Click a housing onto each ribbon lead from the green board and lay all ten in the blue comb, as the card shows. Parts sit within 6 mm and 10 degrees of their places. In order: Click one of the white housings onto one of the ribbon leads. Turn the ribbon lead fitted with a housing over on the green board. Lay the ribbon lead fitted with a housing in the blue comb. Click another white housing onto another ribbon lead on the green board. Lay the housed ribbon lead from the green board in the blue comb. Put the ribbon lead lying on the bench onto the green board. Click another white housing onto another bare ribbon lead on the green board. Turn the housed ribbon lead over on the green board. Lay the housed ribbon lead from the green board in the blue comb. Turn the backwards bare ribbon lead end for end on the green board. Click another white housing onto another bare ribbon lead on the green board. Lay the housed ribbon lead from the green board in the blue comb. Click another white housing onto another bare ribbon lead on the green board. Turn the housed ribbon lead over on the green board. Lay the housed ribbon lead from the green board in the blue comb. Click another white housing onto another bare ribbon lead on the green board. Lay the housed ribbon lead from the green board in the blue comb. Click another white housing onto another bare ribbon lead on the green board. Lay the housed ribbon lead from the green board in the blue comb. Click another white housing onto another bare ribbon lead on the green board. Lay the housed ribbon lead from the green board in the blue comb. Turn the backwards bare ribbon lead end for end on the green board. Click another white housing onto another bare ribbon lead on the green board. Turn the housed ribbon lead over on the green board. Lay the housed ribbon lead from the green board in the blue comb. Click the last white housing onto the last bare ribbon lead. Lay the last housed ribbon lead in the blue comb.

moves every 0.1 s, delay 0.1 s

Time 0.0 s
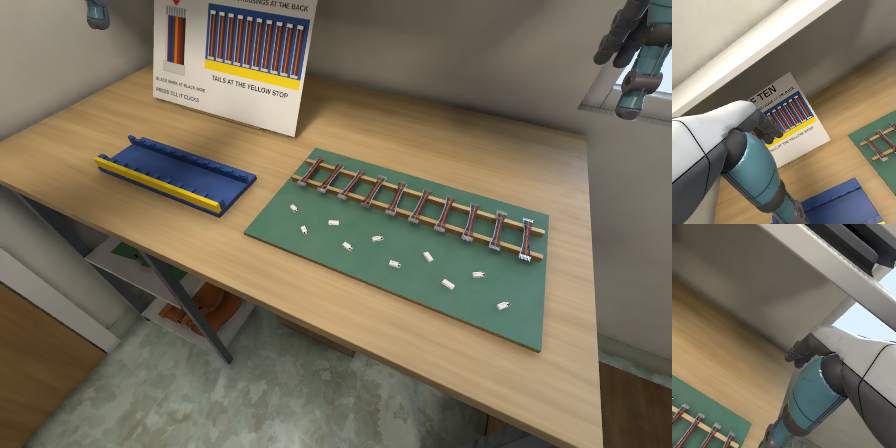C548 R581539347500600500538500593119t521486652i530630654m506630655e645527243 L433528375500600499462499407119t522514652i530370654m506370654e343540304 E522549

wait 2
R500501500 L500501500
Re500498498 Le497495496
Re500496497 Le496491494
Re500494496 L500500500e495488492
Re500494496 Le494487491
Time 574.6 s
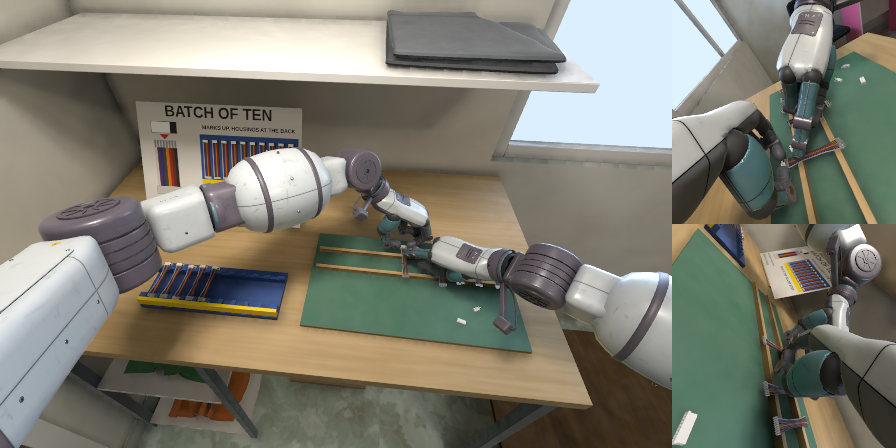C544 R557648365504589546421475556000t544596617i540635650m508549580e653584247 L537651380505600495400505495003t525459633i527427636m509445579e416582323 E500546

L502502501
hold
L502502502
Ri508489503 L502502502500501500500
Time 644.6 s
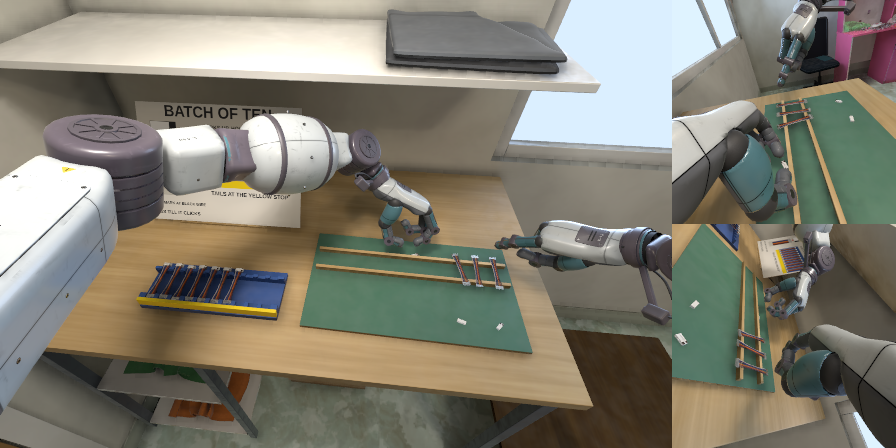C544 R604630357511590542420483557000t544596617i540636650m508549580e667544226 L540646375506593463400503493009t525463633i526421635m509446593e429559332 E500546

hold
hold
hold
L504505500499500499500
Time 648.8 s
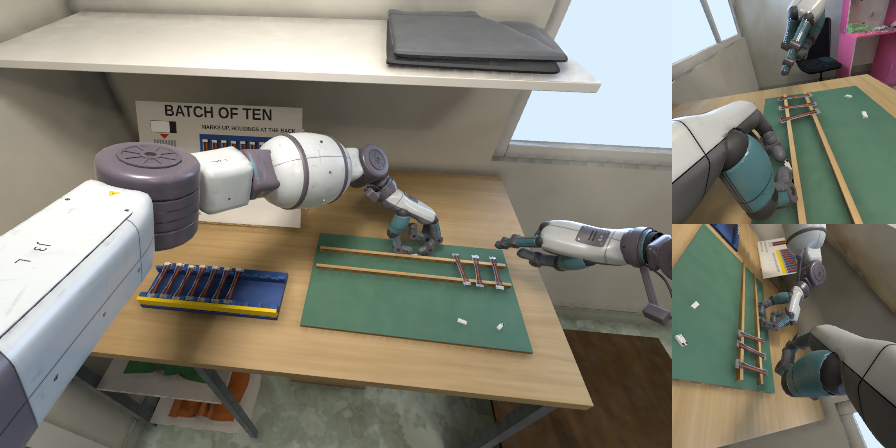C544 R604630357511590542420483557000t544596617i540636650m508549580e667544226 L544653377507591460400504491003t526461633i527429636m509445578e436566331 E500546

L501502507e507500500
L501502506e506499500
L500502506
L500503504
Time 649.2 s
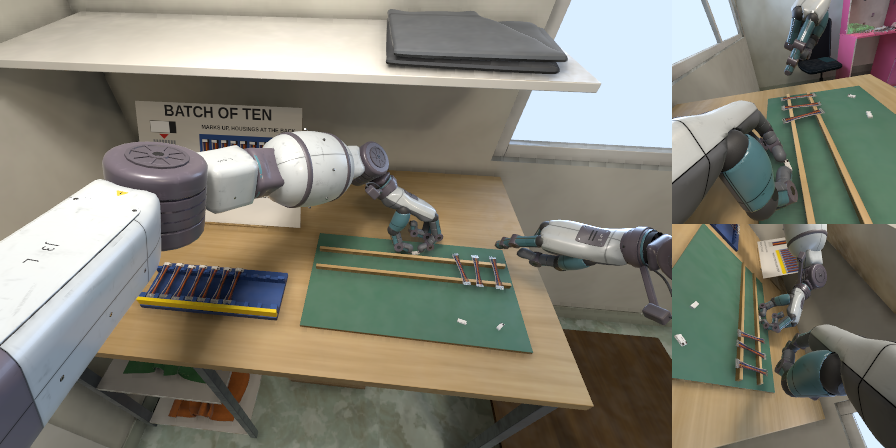C544 R604630357511590542420483557000t544596617i540636650m508549580e667544226 L544653379507591460400504491003t526460633i527429636m509445578e438566331 E500546

L500503504
hold
hold
hold
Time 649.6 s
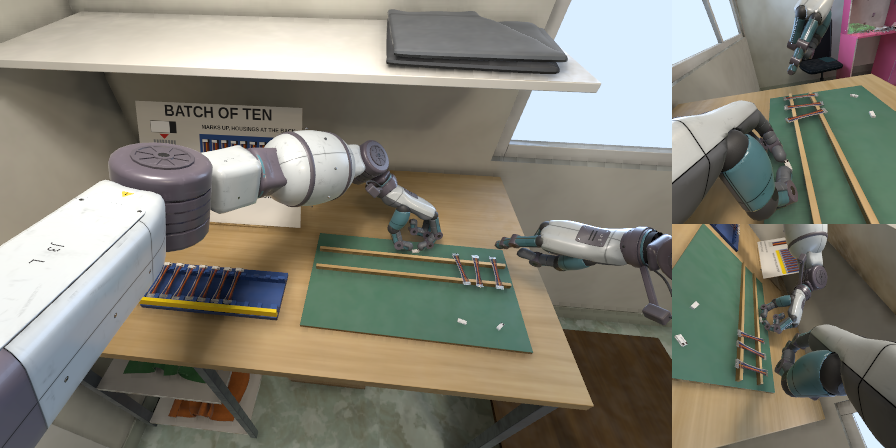C544 R604630357511590542420483557000t544596617i540636650m508549580e667544226 L544653380507591460400504491003t526460633i527429636m509445578e439566331 E500546

L500503501500504500500
L501503502500508500500
L502502502500510500500
L502502502500510500500
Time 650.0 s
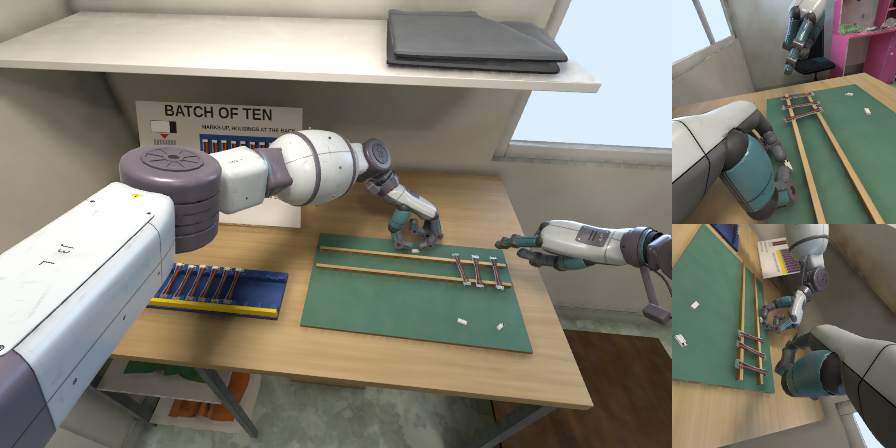C544 R604630357511590542420483557000t544596617i540636650m508549580e667544226 L545653380504591460400504500003t527460633i527429636m509445578e444567331 E500546

L502503501500510500500
L501503501500509500500
L501503500500506500500
hold
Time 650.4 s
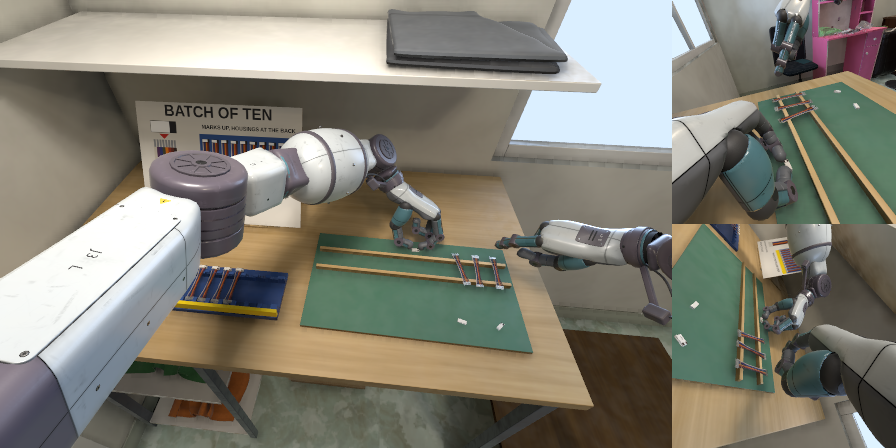C544 R604630357511590542420483557000t544596617i540636650m508549580e667544226 L545653381500592460401505511003t527460633i527429636m509445578e452569330 E500546

hold
Lt499497499
Lt499499500i500501500
Lt500501500i500499500
hold
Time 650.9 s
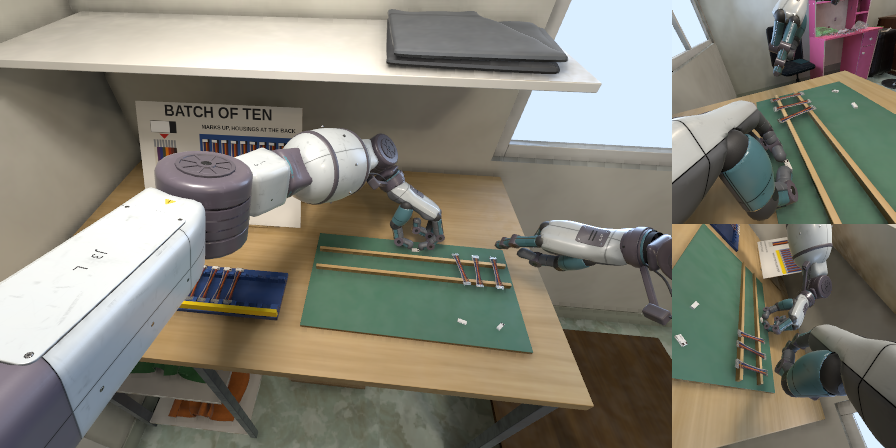C544 R604630357511590542420483557000t544596617i540636650m508549580e667544226 L545653381499592460401504512003t527460633i527429636m509445578e452569330 E500546

Lt500502500i500498500
hold
Lt499504500i499496500
Lt498507502i498491500m500501504
Lt497507502i498490500m500501507
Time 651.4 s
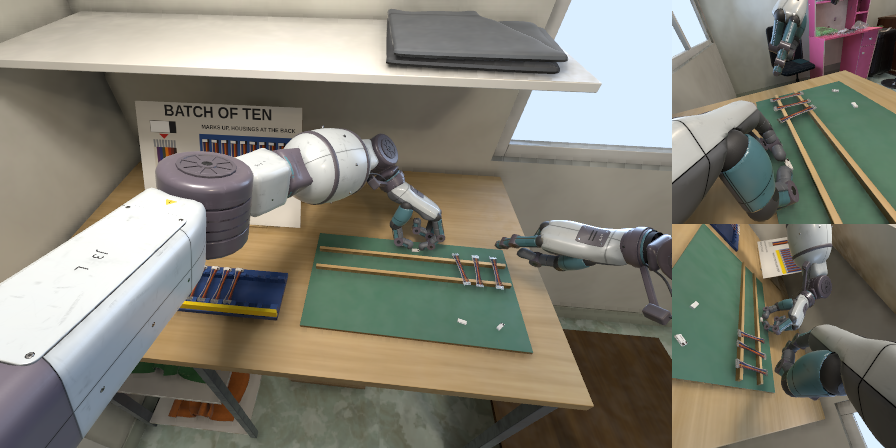C544 R604630357511590542420483557000t544596617i540636650m508549580e667544226 L545654381499592460401504512006t527462632i527427635m509445578e453569330 E500546

Lt497507502i499492500m500499509
Lt497503502i500498500m500500511
Lt498502501
L498502501t498500500i500504499m500501503
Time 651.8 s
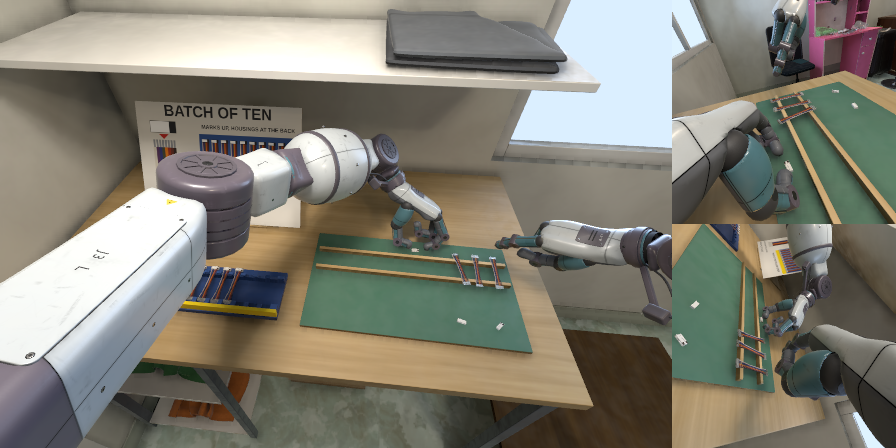C544 R604630357511590542420483557000t544596617i540636650m508549580e667544226 L545653380499592460401504512012t526464632i526418635m509445590e453569330 E500546

L499500501t499499500i501505499m500500496
L499497501t499499500
L498494499503499499500t499498500i501503499m500500496e482498501
L497492497507498499500t499497500i500503499m500500496e467494502
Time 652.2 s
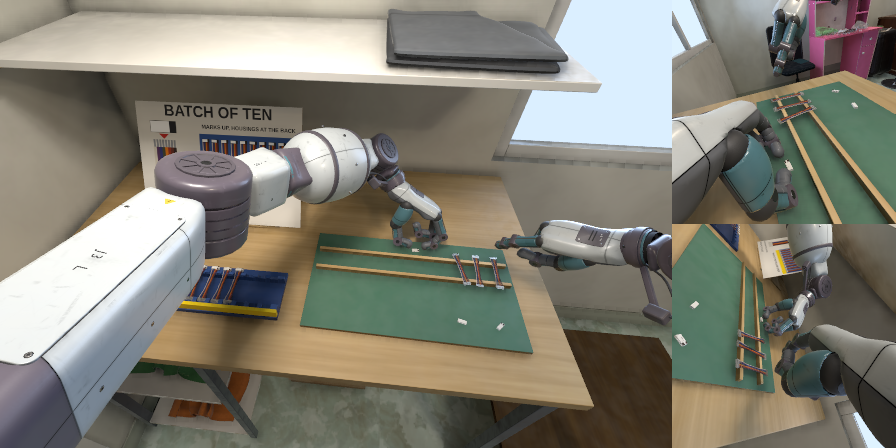C544 R604630357511590542420483557000t544596617i540636650m508549580e667544226 L545653380499592460401504512008t525463632i527423634m509446588e450568330 E500546

L495492496512496499500t499500501i499498501m500500505
L495493496514495498500
L495494495515494497500
L495497494515494497500
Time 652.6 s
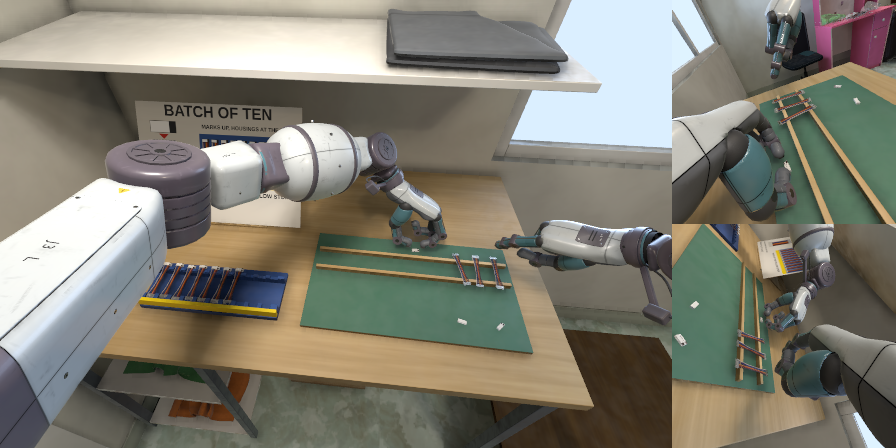C544 R604630357511590542420483557000t544596617i540636650m508549580e667544226 L543650380502597476400504507008t524462633i526421635m509446592e433563331 E500546

L494498494514494498500e466481500
L494499495513495498500e473479500
L496499496510496498500
L498500496507498498500
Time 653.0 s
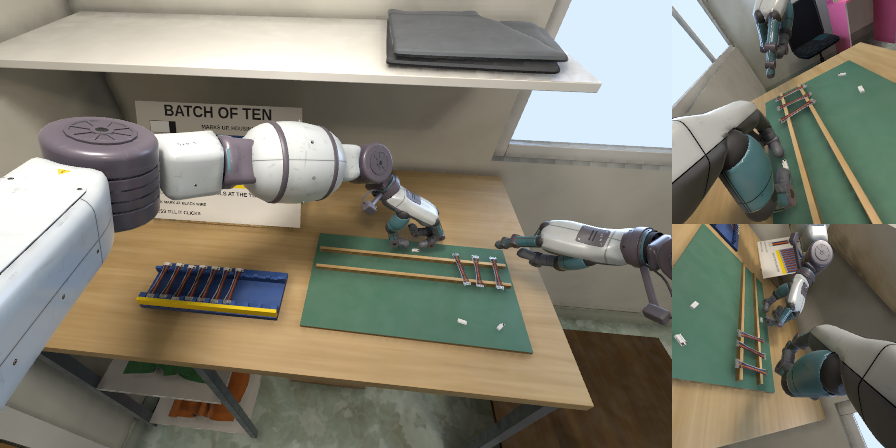C544 R604630357511590542420483557000t544596617i540636650m508549580e667544226 L541649379506600496400506500009t524462633i526421635m509446593e422555331 E500546

L499500499
hold
hold
hold
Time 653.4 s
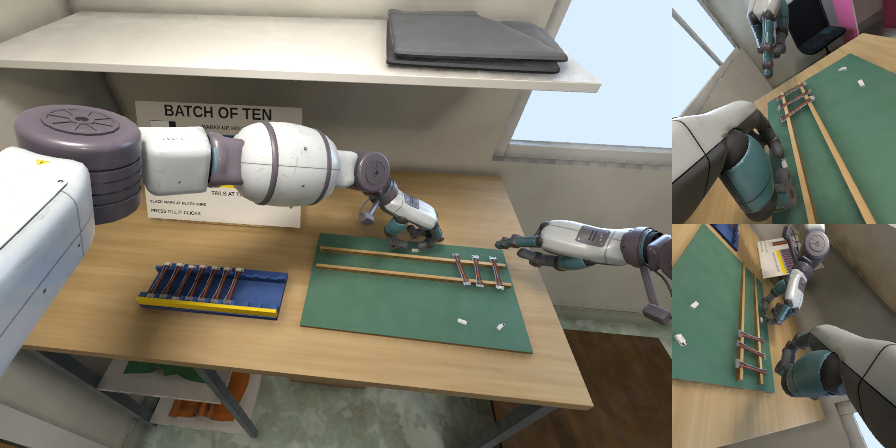C544 R604630357511590542420483557000t544596617i540636650m508549580e667544226 L541649378507600500400507499009t524462633i526421635m509446593e420554331 E500546

L505503500500497500500
L510505501500495501500
L509507501500496501500
L505506502500498500500
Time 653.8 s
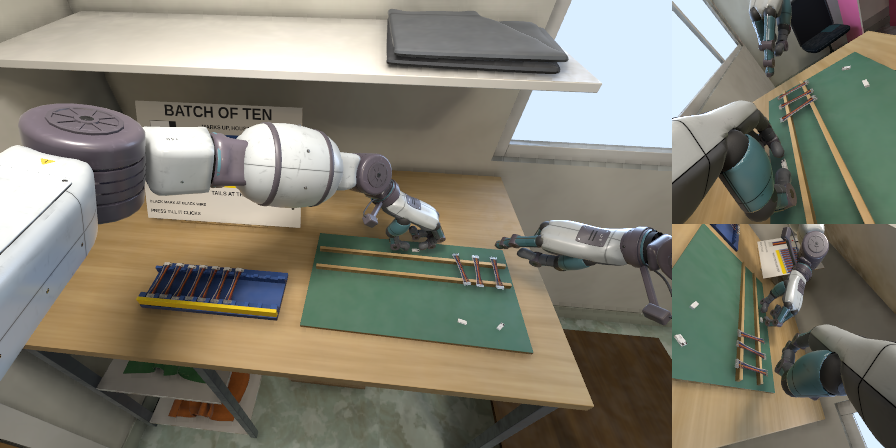C544 R604630357511590542420483557000t544596617i540636650m508549580e667544226 L544651378506600500400506495009t524462633i526421635m509446593e423553332 E500546

L501507501
L500506500
hold
hold
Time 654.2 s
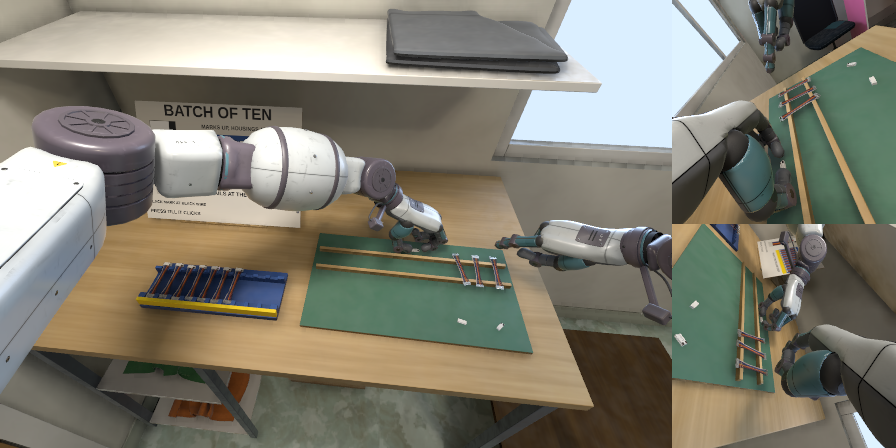C544 R604630357511590542420483557000t544596617i540636650m508549580e667544226 L544653379507600500400507494008t524462633i526421635m509446593e424555332 E500546

L500501500t500501501
hold
Lt500499501i500502500
Lt500495500i500505500
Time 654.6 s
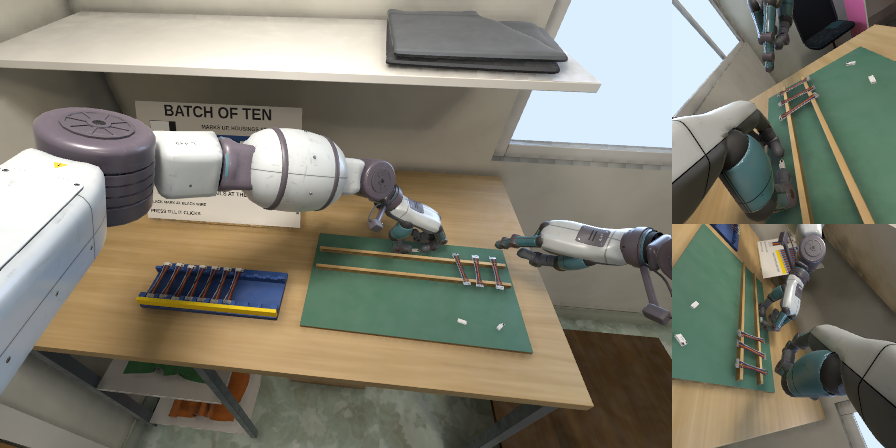C544 R604630357511590542420483557000t544596617i540636650m508549580e667544226 L544653379507600500400507494008t524462633i526421635m509446593e423555332 E500546

Li501505500
Lt500496500i501505500
Lt500498500i500505500
Lt500501499i500501499
Lt501498498i501503498m500500498
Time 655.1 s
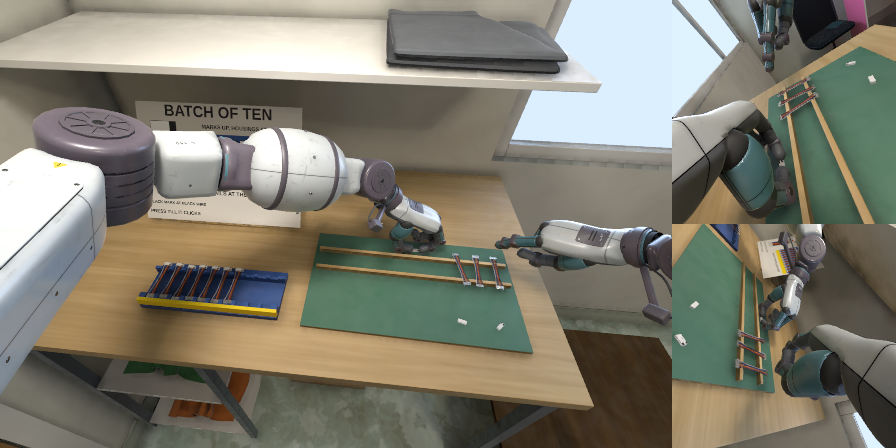C544 R604630357511590542420483557000t544596617i540636650m508549580e667544226 L544653379507600500400507494003t524459633i527427636m509446593e423555332 E500546

Lt501497498m500501496
Lt501495499i501505498
Lm500500496
Lt501494499i501506498m500500496
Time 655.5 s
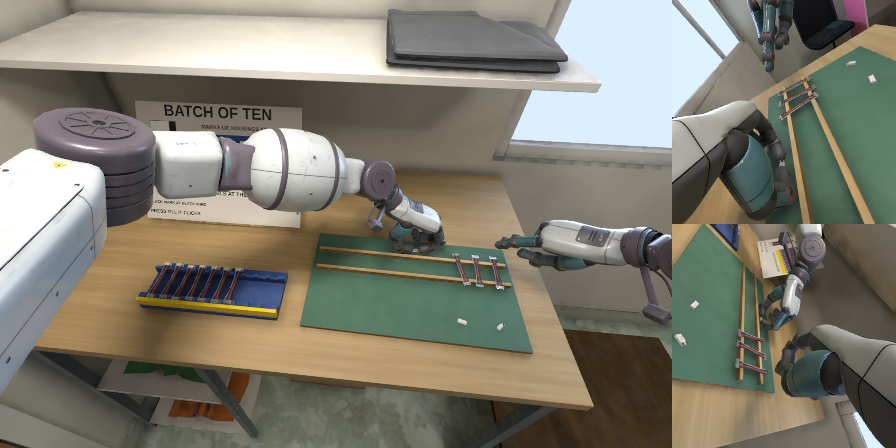C544 R604630357511590542420483557000t544596617i540636650m508549580e667544226 L544653379507600500400507494002t524459633i527427635m509446589e423555332 E500546

Lt501494498m500500496
Lt501493498i501507497m500500496
hold
Lt501493497i501508496m500500496
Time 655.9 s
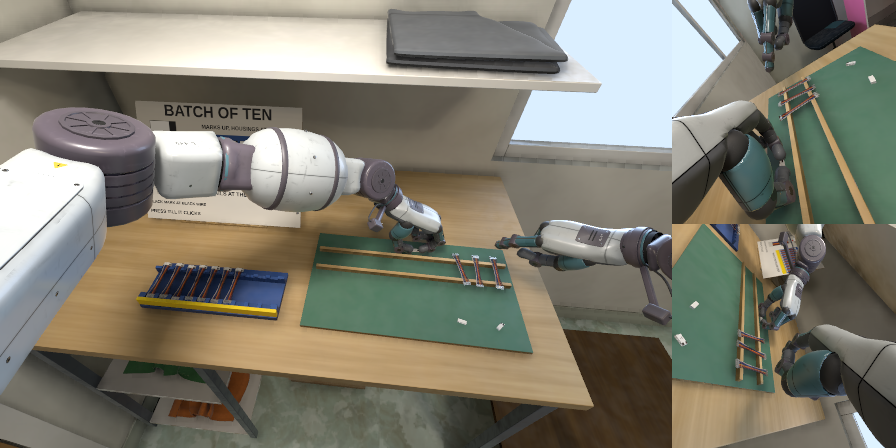C544 R604630357511590542420483557000t544596617i540636650m508549580e667544226 L544653379507600500400507494002t524459633i527427636m509446584e423555332 E500546

hold
hold
L500499500m500499498
L500497500
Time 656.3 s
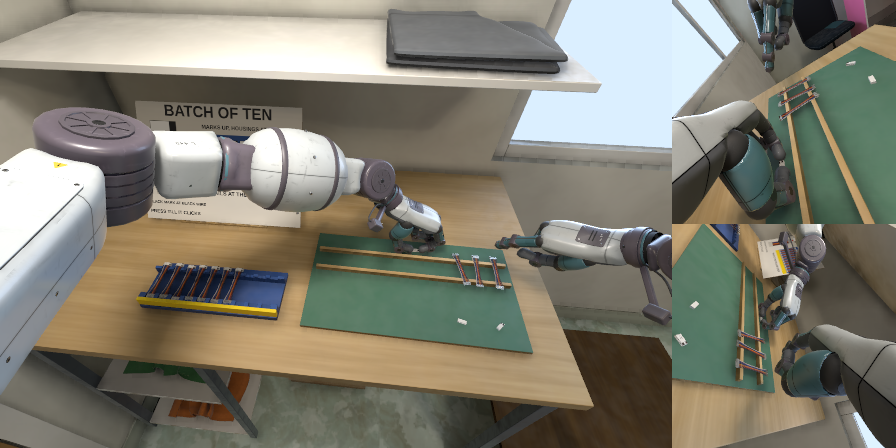C544 R604630357511590542420483557000t544596617i540636650m508549580e667544226 L544653379507600500400507494002t524459633i527427636m509446580e423555332 E500546

L500492500
L500488500e499489501
L502484501499499500500e501486502
R499500501 L507481501497497500500
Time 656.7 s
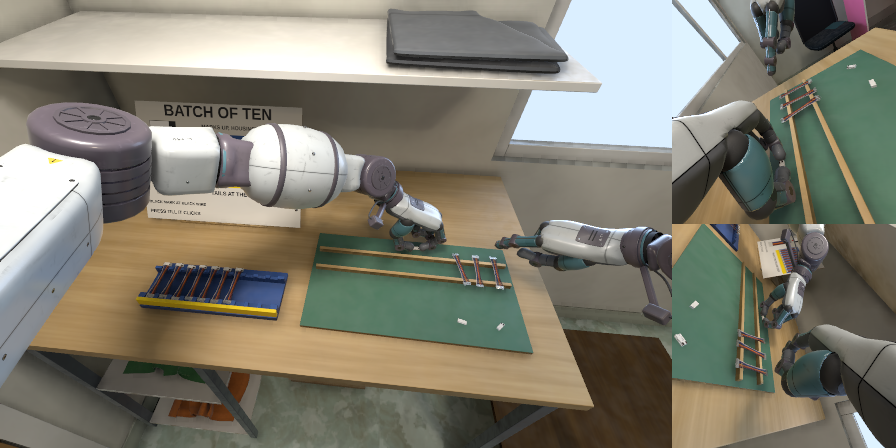C544 R604630357511590542420483557000t544596617i540636650m508549580e667544226 L544650379507600500400507494003t524459633i527427636m509445579e423552332 E500546

R496502506500498501500 L522479502495495500500
R490503513500495501500 L538480503494494499500e532491505
R480508520500490500500 L548497502493493499500e544501504
R473512523500487500500 L547514500494493500500
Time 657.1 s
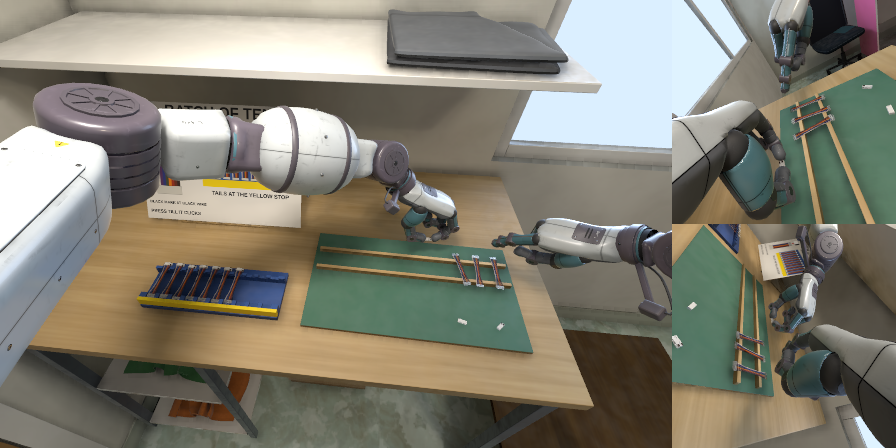C544 R601631360508590543417482553000t544596617i540636650m508549580e666551231 L555642380508599494401507486003t524459633i527427636m509445579e435549334 E500546

R473512517500488500500e492526525 L533524498495494500500
R479506509500492500500 L516519498497496499500
R488502502500496500500 L503511498
L500503498501499499500
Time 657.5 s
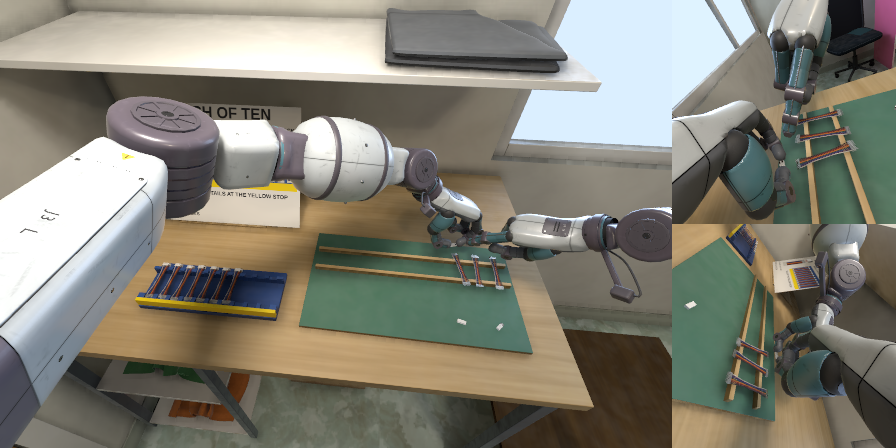C544 R590634366502590543410483541000t544596617i540636650m508549580e663558238 L566649378508599487402506479003t524459633i527427636m509445579e443555333 E500546

hold
hold
hold
hold
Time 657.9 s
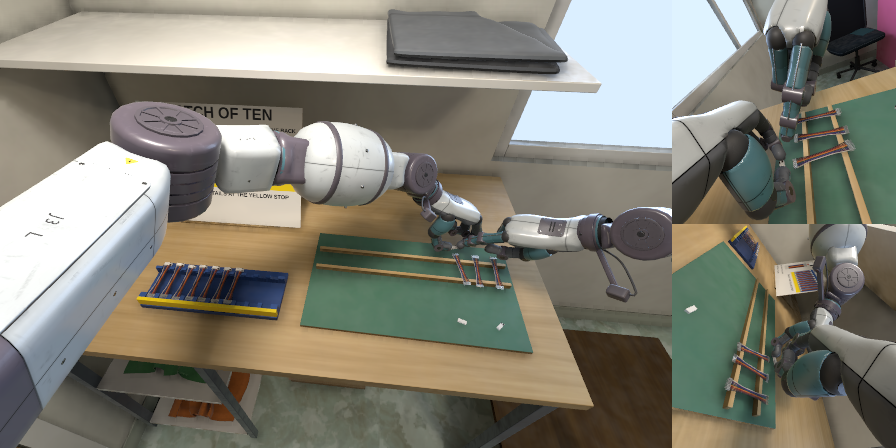C544 R590635366502590543410482540000t544596617i540636650m508549580e663558238 L566650378509599488403506478003t524459633i527427636m509445579e443555333 E500546

hold
hold
R500500500 L500500501
hold
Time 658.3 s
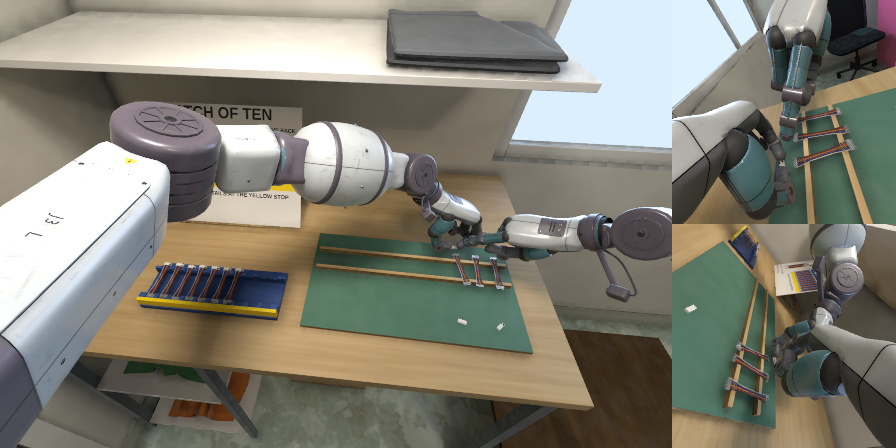C544 R590634366502590543410482540000t544596617i540636650m508549580e664558238 L566650378509599488403506478003t524459633i527427636m509445579e444555333 E500546

hold
hold
R497511497 L500500498501499502500
R495522494501500499500 L499501496502498504500
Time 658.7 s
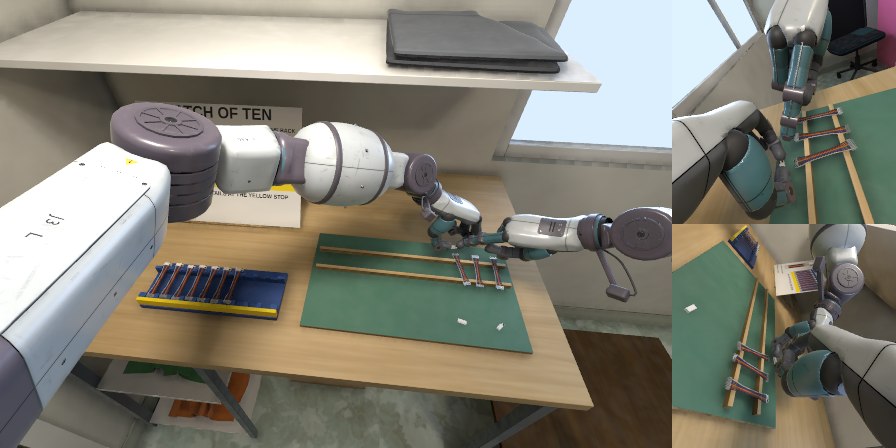C544 R590635366502590543410482540000t544596617i540636650m508549580e663559238 L566650379509599488403506478003t524459633i527427636m509445579e444554333 E500546

R495527493 L500501495503498504500
R497522495 L500501496503498504500
R499515498 L499501496503498505500
R500511499 L499500496502498504500
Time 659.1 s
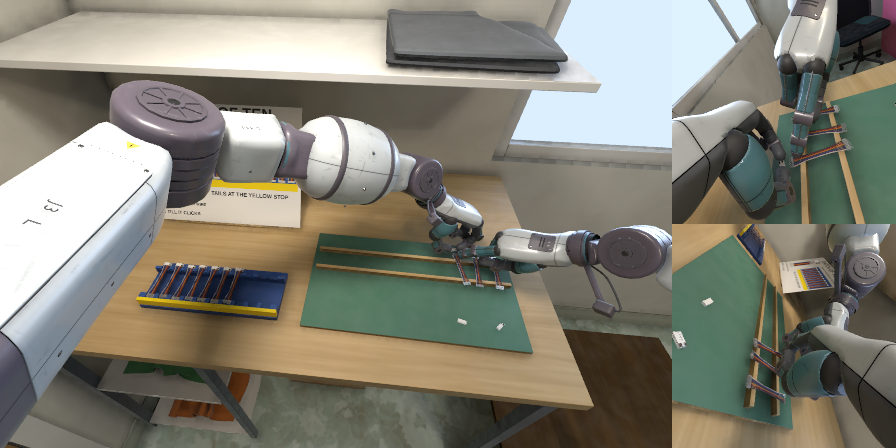C544 R588644364502590544410483540000t544596617i540636650m508549580e663562239 L566650377503600492403501475003t524459633i527427636m509445579e447546334 E500546

R500507500 L499500497501499503500
R500506499 L500500499
R501506499
R501508500
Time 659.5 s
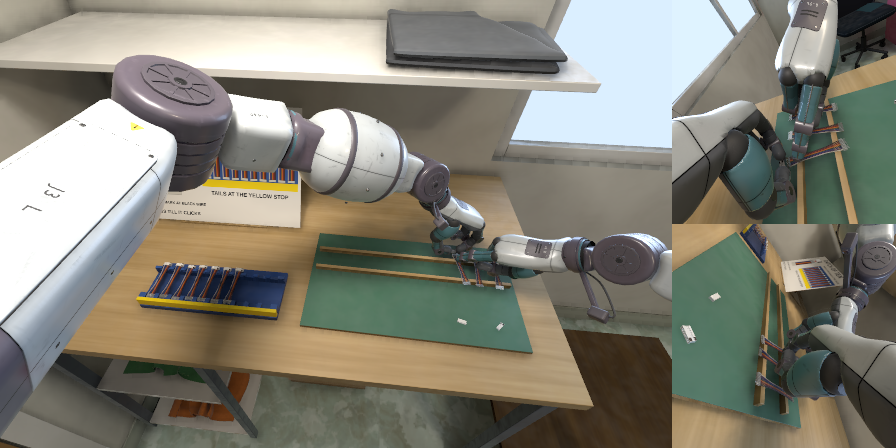C544 R589647364502589545410482540000t544596617i539637649m508549580e662563239 L566650376500600493403498474003t524459633i527427636m509445579e448543335 E500546

R501509500i502498501
R501510500i502497501
R501511500i503496501
R501512500
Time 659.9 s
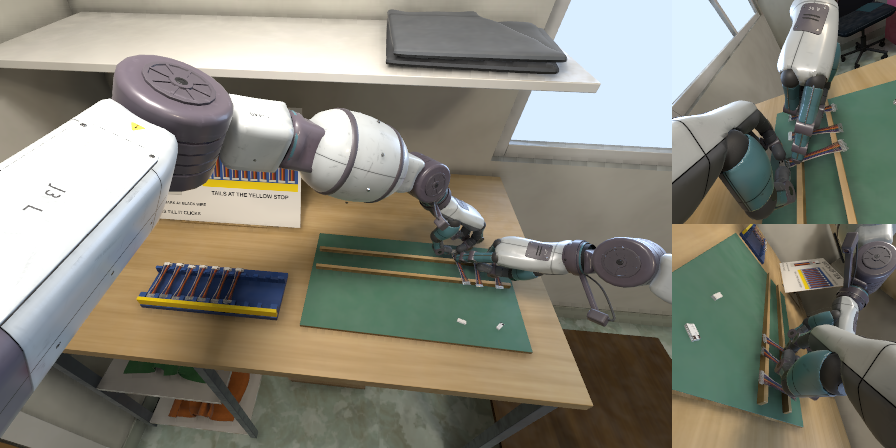C544 R589648364500589545410480540000t544596617i538639648m508549580e662564239 L566650376500600494403498474003t524459633i527427636m509445579e449543335 E500546

R502514500i504494502
R502515500
Ri505494503
hold
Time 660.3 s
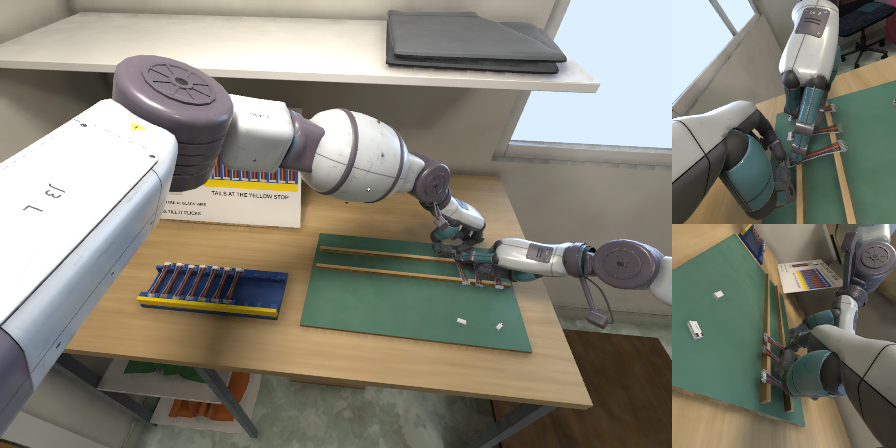C544 R589649364499589546411478540000t544596617i538641647m508549580e662565239 L566650376500600494403498474003t524459633i527427636m509445579e449543335 E500546

Ri506492503
Ri506489504
Ri506488504
hold
Ri506488504 L500501502
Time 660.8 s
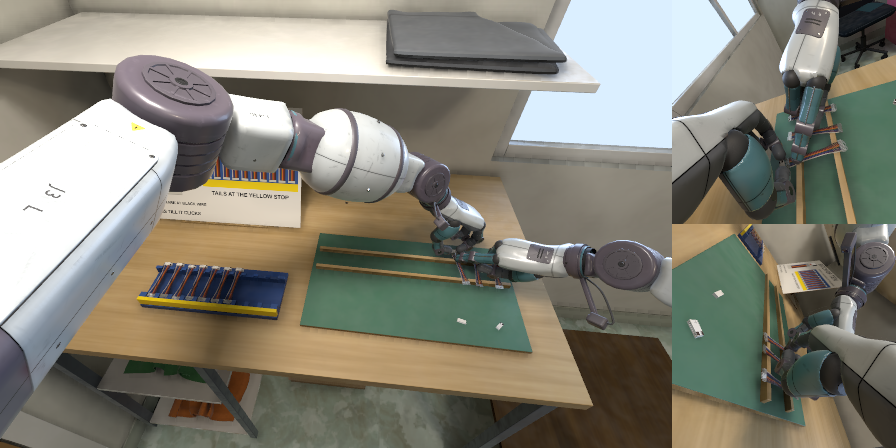C544 R589649364498588547411477539000t544596617i539640648m508549580e662565238 L566650376500600494403498474003t524459633i527427636m509445579e449543335 E500546

L500501503
Ri506487505
Ri506487505
Ri506486505
Ri506484506
Ri506483506 L501502502
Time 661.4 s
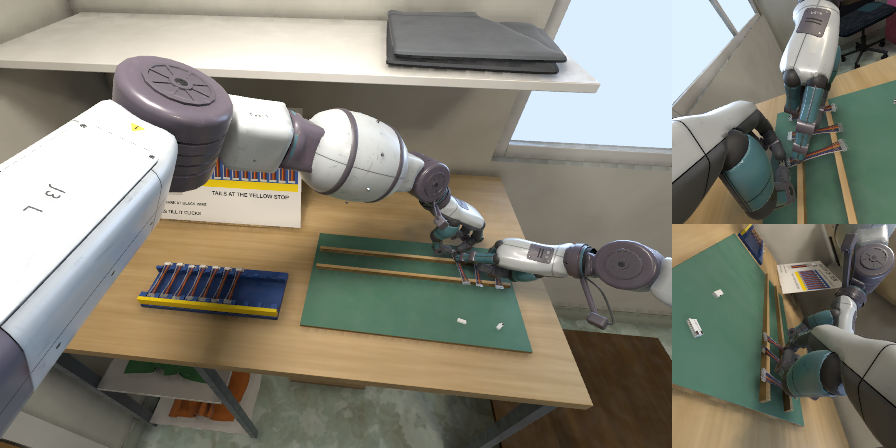C544 R589648365498588547411477539000t544596617i540640648m508549580e662565238 L566650377500600494403498474003t524459633i527427636m509445579e449543335 E500546

R500514499i506483506 L501502501
R500515500 L502502500501501500500
R500515500495500495500 L501502499e501495500
R500515500i505484505 L501502500500500500500e501496500
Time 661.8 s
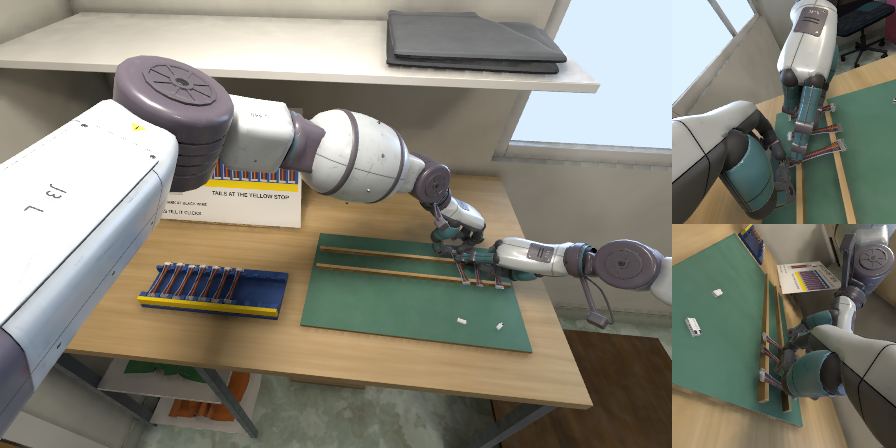C544 R589648365499588548411478539000t544596617i541639649m508549580e662565239 L566650376500600495403499475003t524459633i527427636m509445579e449543335 E500546

L501502501e501498500
R499515500i504483505 L501503501e500501500
hold
Ri503482505 L501503502
